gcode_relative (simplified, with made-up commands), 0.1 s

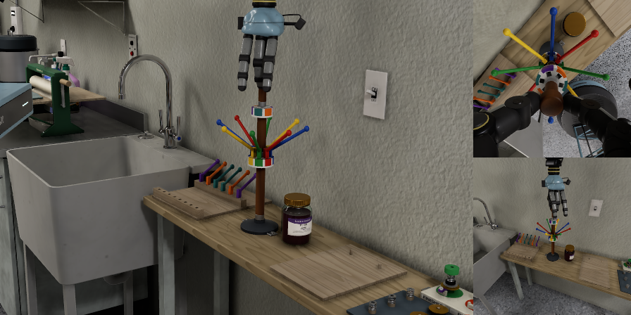R 760 163 401, 0 0 -100, -31 -95 0, 22, tips 0 -25 176, 30 98 175, 0 21 177, -30 95 176. Camera 579 -1423 612, 7 96 -25, 100 -7 1

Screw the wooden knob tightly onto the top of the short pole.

G91 G1 X-0.5 Y0.0 Z-0.1 A0.1 B0.0 C-10.2 S7.2
